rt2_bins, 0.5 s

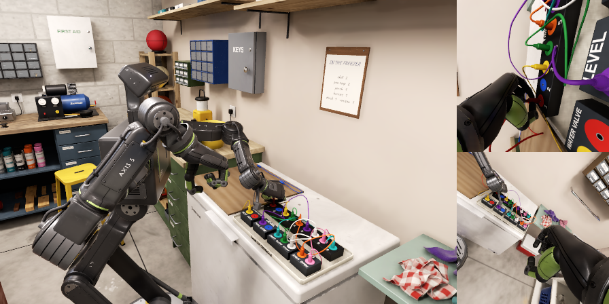R 294 -403 365, 0 0 -100, 87 49 0, 12, tips 17 28 106, 18 66 108, 7 43 74, -10 40 66, -21 39 60. L 532 92 61, 3 61 -79, -100 -1 -5, 0, tips 15 -35 106, 19 -56 109, 7 -45 63, -10 -43 56, -22 -41 51. Base. Camera 342 -1007 686, 0 94 -34, 100 0 0

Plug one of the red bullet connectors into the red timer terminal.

0 128 128 128 128 128 128 224 128 128 128 128 128 128 128 128 128 128 128 128 128 128 128 129 129 139 90 135 118 239 127 141 133 125 113 133 127 129 135 128 130 132 128 128 132 128 128 128
